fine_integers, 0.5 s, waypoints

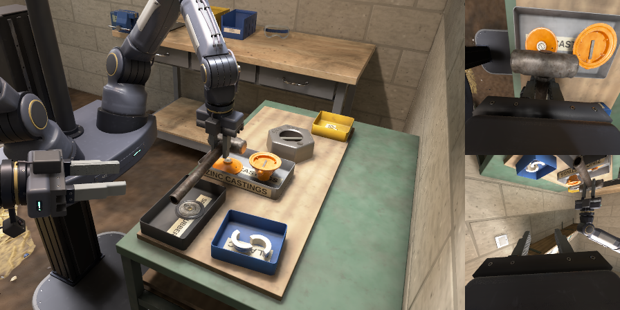R 463 -315 1149, 63 75 -19, -77 64 0, 50. L 466 55 993, 0 7 -100, 100 -4 -1, 24. Base. Camera 821 -654 1501, -34 76 -55, 90 43 4
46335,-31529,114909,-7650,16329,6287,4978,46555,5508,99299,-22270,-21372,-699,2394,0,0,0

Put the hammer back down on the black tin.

46317,-31539,114913,-7652,16320,6295,4979,46639,371,99095,-21914,-21720,-896,14,-2,18,0
